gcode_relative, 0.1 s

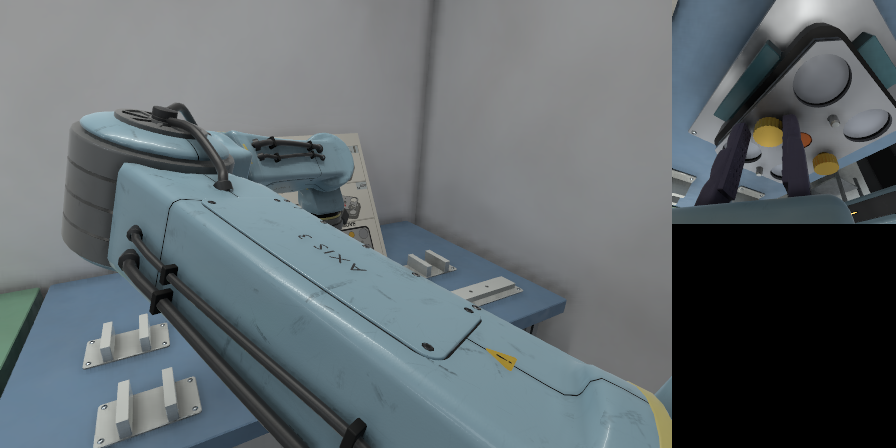R 640 -63 57, -1 1 -100, -58 -81 0, 32. Base. Camera 135 170 361, 83 -43 -34, -46 -89 1

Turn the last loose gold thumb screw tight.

G91 G1 X2.4 Y-1.5 Z-0.4 A0.0 B-0.1 C12.3 S31.6
